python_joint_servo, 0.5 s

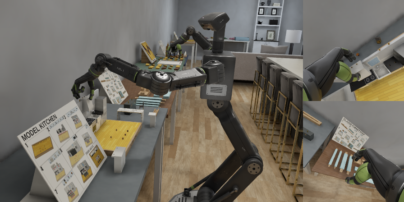R joints 114 106 -71 116 90 -95 18, 301 -498 318, 1 -1 -100, 98 -17 1, 67, tips 15 5 125, 24 88 126, 6 88 125, -10 40 66, -22 39 59. L joints 82 42 -62 62 65 -69 14, 674 344 200, 3 -2 -100, -100 2 -3, 51, tips 15 -14 125, 24 -80 125, 6 -80 125, -10 -41 65, -21 -39 59. Torso joints 450. Base. Camera 131 1687 598, 14 -95 -28, -99 -16 4
right.servo_j([1.997, 1.849, -1.243, 2.029, 1.567, -1.664, 0.319])
right.gripper.move(0.067)
right.move_thumb(0.015, 0.005, 0.125)
right.move_index(0.024, 0.088, 0.126)
right.move_middle(0.006, 0.088, 0.125)
right.move_ring(-0.010, 0.040, 0.066)
right.move_little(-0.022, 0.039, 0.059)
left.servo_j([1.425, 0.740, -1.075, 1.074, 1.131, -1.198, 0.250])
left.gripper.move(0.051)
left.move_thumb(0.015, -0.014, 0.125)
left.move_index(0.024, -0.080, 0.125)
left.move_middle(0.006, -0.080, 0.125)
left.move_ring(-0.010, -0.041, 0.065)
left.move_little(-0.021, -0.039, 0.059)
torso.move(0.450)
base.move(0.000, 0.000, 0.000)

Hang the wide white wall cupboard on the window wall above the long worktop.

right.gripper.move(0.068)
right.move_ring(-0.010, 0.040, 0.065)
right.move_little(-0.021, 0.039, 0.059)
left.servo_j([1.501, 0.739, -1.050, 1.057, 1.146, -1.284, 0.222])
left.gripper.move(0.056)
left.move_thumb(0.015, -0.011, 0.124)
left.move_index(0.024, -0.082, 0.125)
left.move_middle(0.006, -0.082, 0.125)
left.move_ring(-0.010, -0.040, 0.066)
left.move_little(-0.021, -0.040, 0.060)
